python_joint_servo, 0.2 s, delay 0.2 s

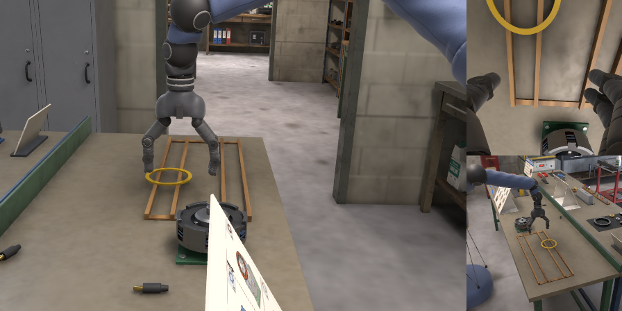R joints -34 129 22 104 -64 26 -52, 697 -543 95, -1 1 -100, -100 -2 1, 125, tips 0 -75 177, 15 73 178, -15 73 178. Torso joints 576. Base. Camera 611 562 489, -3 -95 -32, -100 2 4
arm.servo_j([-0.602, 2.250, 0.392, 1.822, -1.122, 0.455, -0.901])
arm.gripper.move(0.125)
arm.move_thumb(0.000, -0.075, 0.177)
arm.move_index(0.015, 0.073, 0.178)
arm.move_middle(-0.015, 0.073, 0.178)
torso.move(0.576)
base.move(0.000, 0.000, 0.000)

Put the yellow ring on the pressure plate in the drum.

arm.servo_j([-0.647, 2.241, 0.326, 1.654, -1.094, 0.471, -1.053])
arm.gripper.move(0.126)
arm.move_middle(-0.015, 0.072, 0.178)
